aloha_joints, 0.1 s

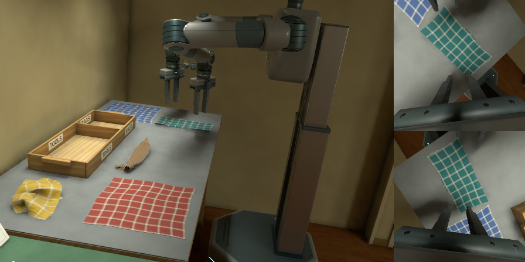R joints 87 27 -109 101 85 -72 -69, 571 -119 106, -4 -3 -100, 60 80 -5, 44. L joints 86 15 -113 123 72 -69 75, 407 -1 106, -1 -6 -100, -60 -80 5, 44. Torso joints 802. Base. Camera 253 1677 604, 9 -94 -34, -99 -13 10
[1.506, 0.266, -1.972, 2.150, 1.256, -1.203, 1.304, 0.34, 1.517, 0.474, -1.910, 1.756, 1.481, -1.259, -1.198, 0.34, 0.802, 0.000, 0.000, 0.000]

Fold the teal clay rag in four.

[1.533, 0.254, -2.007, 2.118, 1.244, -1.188, 1.088, 0.34, 1.492, 0.562, -1.894, 1.849, 1.441, -1.204, -0.978, 0.34, 0.802, 0.000, 0.000, 0.000]
